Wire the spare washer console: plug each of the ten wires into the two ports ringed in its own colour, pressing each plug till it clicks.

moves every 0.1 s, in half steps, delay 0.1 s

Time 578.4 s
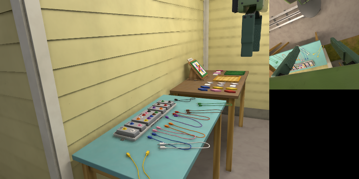C515 R571515377500600500438500421104e628363331

hold
B500498500
B500493500
B500487500
B500480500
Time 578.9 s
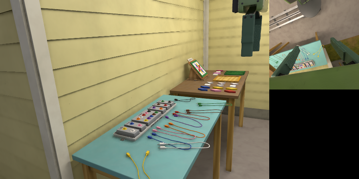C515 R572515379500600500438500421104e630363334

B500473500
B500466500
B500461500
B500456500
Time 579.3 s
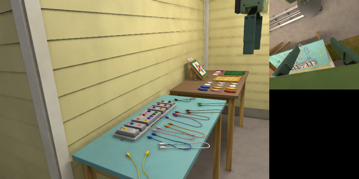C515 R580515391500600500438500421104e638363346

B500451501
B500446501
B500443500
B500440500
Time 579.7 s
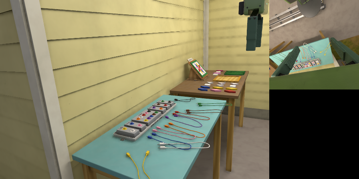C515 R593515410500600500438500421104e650363365

B500437500
B500434500
B500433500
B500432501
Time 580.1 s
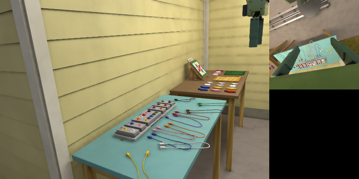C515 R608515434500600500438500421104e666363389

B499433501
B499433500
B500435500
B500437500
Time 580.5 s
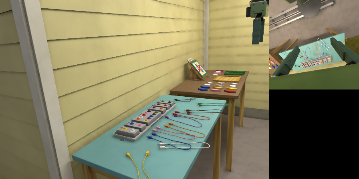C515 R625515459500600500439500421104e682363413

B500439500
B500442500
B500446500
B500451501
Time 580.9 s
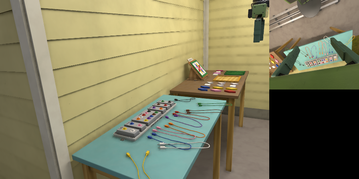C515 R639515480500600500439500421104e696363435

B500456501
B500461500
B499467500
B499473500
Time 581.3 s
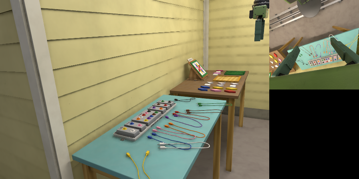C515 R648516495500600500439500421104e706363450

B501479500
B501486500
B499493500
hold
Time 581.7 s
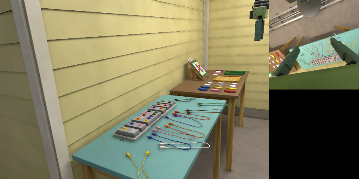C515 R652515501500600500439500421104e709363455

hold
hold
hold
hold
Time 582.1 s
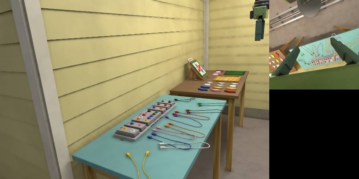C515 R652515500500600500439500421104e709363455

hold
hold
hold
hold
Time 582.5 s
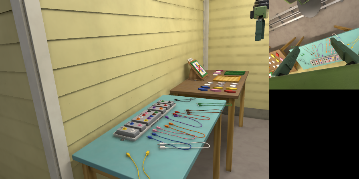C515 R652515500500600500439500421104e709363455

hold
R476502511496514505500
R448506523491528508500
R430508535486544511500
R421508536484558515500
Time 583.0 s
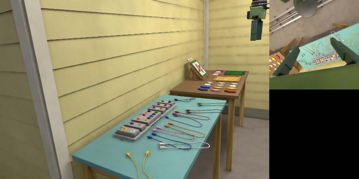C515 R644516504496600495428494431104e702364462

R418506538483564518500
R411508542481566519500
R409508543479568518500
R409508543479566518500
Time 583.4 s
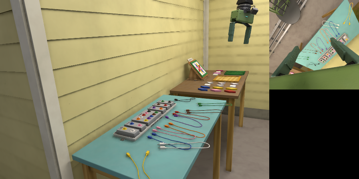C515 R626518513479597488406477475104e691366473

R407506545479566518500
R407506547477566517500
R408506549477564517500
R406506550477564517500
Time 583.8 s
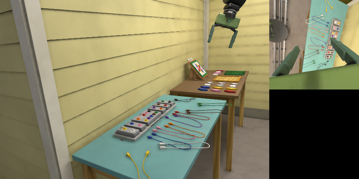C515 R606519523461591487410465527104e680370484

R406506550475564516500
R406504550475562516500
R407506552475562516500
R407506552475562516500
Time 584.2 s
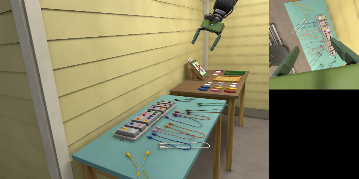C515 R585521534446584493438466570104e669376493

R406506553475560516500
R407506552473560517500
R410506552472558515500
R413504553472556515500
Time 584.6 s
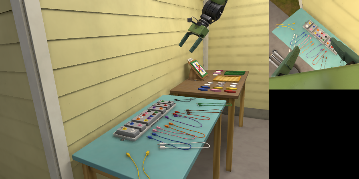C515 R566523546436577504480479596104e657382500

R419504547475552516500
R431504541479544516500
R445502533486530511500
R457502525491520508500
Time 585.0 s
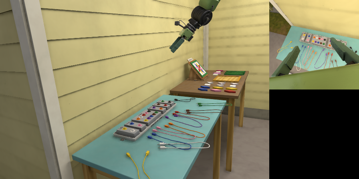C515 R549524556431571514516496599104e647387504

R474502514496510505500
hold
R500498500
hold
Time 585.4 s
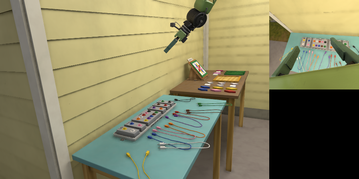C515 R545524559430569516522500597104e645389505

hold
hold
hold
R500504500
R500512500e500512500
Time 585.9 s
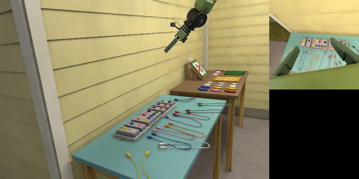C515 R545524558430569516522500597104e645389505

R500520500e502520499
R500526500e502528499
R500532500e502534499
R500540500e500540500
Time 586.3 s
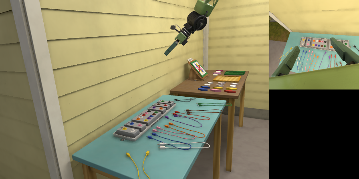C515 R545530558430569516522500597104e645395505

R500546500e497544502
R500552500e494546506
R500548500e497544502
R500542500e500542500
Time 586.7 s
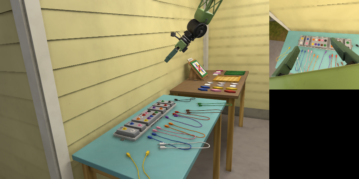C515 R545541559430569516522500597104e644405506

R500538500e500540500
R500540500e498540501
R500540500e500538500
R500536500e502538499
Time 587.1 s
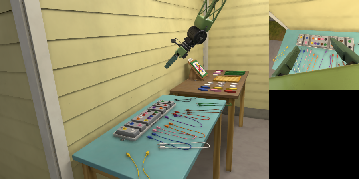C515 R545550558430569516522500597104e644413506

R500538500e500540500
R500540500e500540500
R500538500e502540499
R500540500e500542500
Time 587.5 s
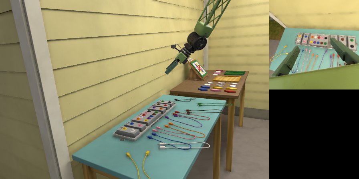C515 R545558559430569516522500597104e644422506

R500540500e500542500
R500544500e498542501
R500542500e500542500
R500542500e500542500
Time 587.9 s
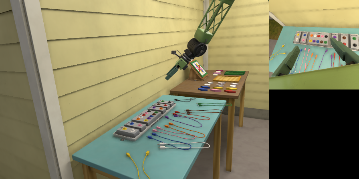C515 R545568559430569516522500597104e644431506

R500540500e500540500
R500538500e500538500
R500538500e502538499
R500540500e502540499
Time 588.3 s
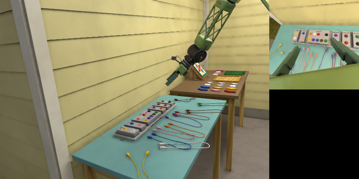C515 R545576559430569516522500597104e644440506

R500540500e500542500
R500540500e500540500
R500540500e500540500
R500540500e500540500
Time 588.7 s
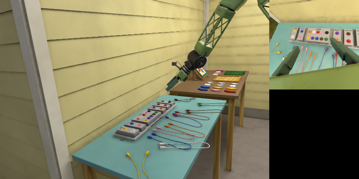C515 R545585558430569516522500597104e644449506

R500540500e500540500
R500540500e500540500
R500538500e502540499
R500540500e502540499
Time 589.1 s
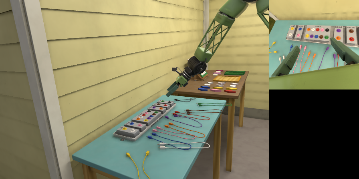C515 R545594559430569516522500597104e644458505

R500540500e500542500
R500538500e502540499
R500530500e505536497
R500522500e507528496
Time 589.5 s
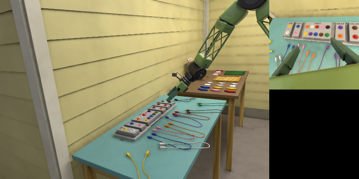C515 R545602558430569516522500597104e645466505

R500516500e503518498
R500510500
hold
hold
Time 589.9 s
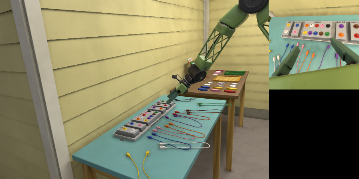C515 R545604559430569516522500597104e645469505

hold
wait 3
R523506521498504504460
R545512545498508508460
R564516564500514514460
